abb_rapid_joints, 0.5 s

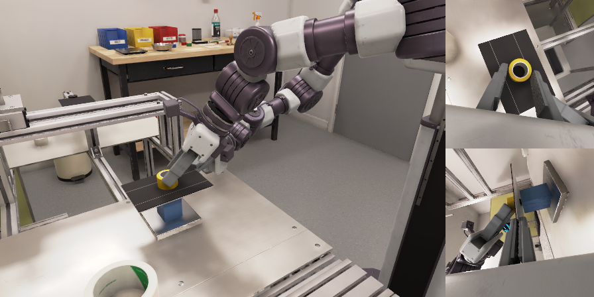R joints -1 32 -7 90 -19 16 118, 581 -250 83, 87 50 0, 0 0 -100, 2. L joints 83 -14 -105 54 -43 -18 120, 644 -218 104, 50 -36 -79, -57 -82 0, 43. Torso joints 752. Camera 850 294 419, -49 -76 -43, -84 54 0
T_ROB_R: MoveAbsJ [-1.3,32.3,-6.9,90.3,-18.5,16.2,118.1], vmax, fine, tool0;
T_ROB_R: g_MoveTo 2.1;
T_ROB_L: MoveAbsJ [83.4,-14.4,-105.4,54.0,-42.6,-18.1,120.2], vmax, fine, tool0;
T_ROB_L: g_MoveTo 42.5;
Set_torso [751.7];

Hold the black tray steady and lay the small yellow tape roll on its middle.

T_ROB_R: MoveAbsJ [-1.4,32.3,-6.9,90.3,-18.5,16.4,118.0], vmax, fine, tool0;
T_ROB_R: g_MoveTo 0.0;
T_ROB_L: MoveAbsJ [83.5,-14.4,-105.3,54.0,-42.8,-18.1,120.2], vmax, fine, tool0;
T_ROB_L: g_MoveTo 59.7;
